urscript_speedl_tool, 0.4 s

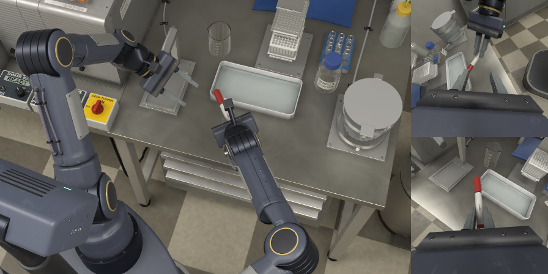R 32 1425 743, -13 71 69, 92 -17 35, 16. L -80 1353 788, 73 64 -24, -57 39 -72, 50. Camera 2263, -2 90 44, 100 2 0

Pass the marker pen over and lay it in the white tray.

speedl(in_tool([0.009, 0.023, -0.023, 0.35, 0.06, -0.48]), a=5) # right
rq_move(254) # right
speedl(in_tool([0.005, -0.052, 0.066, -0.14, -0.12, 0.40]), a=5) # left
rq_move(140) # left
